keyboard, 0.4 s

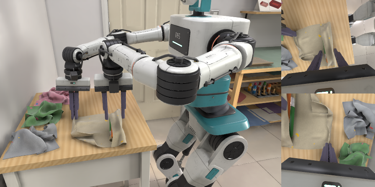R -279 451 759, -6 99 -13, -98 -8 -17, 2. L -97 398 680, -2 99 10, 99 1 16, 50. Base. Camera 1270, 0 41 91, 100 0 0

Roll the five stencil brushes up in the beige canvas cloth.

R> w1 k2 z3 L> a11 s9 i1 q9 l1 x3
